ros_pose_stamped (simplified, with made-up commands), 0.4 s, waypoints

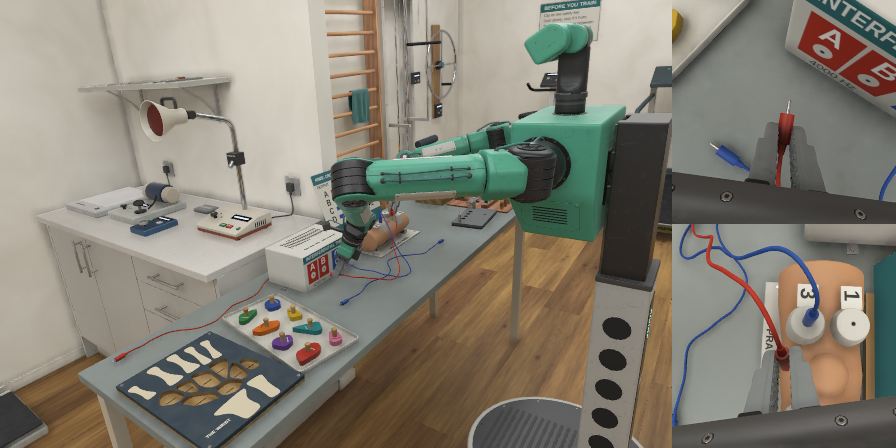R 717 -180 149, 0 54 -84, 97 19 12, 11. L 652 271 82, 41 16 -90, 37 -93 0, 12. Base. Camera -245 1338 747, 60 -72 -34, -79 -61 -8
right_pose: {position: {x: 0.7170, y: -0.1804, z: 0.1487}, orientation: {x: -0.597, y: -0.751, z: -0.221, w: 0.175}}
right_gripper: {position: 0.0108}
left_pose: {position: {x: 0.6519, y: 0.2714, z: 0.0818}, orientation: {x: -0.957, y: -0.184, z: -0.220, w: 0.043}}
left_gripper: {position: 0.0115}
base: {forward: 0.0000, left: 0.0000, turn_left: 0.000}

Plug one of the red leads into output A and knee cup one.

right_pose: {position: {x: 0.7760, y: -0.1468, z: 0.1696}, orientation: {x: -0.618, y: -0.674, z: -0.295, w: 0.275}}
right_gripper: {position: 0.0000}
left_pose: {position: {x: 0.6856, y: 0.2766, z: 0.0748}, orientation: {x: -0.973, y: -0.057, z: -0.224, w: 0.012}}
left_gripper: {position: 0.0004}
base: {forward: -0.0001, left: 0.0000, turn_left: 0.000}
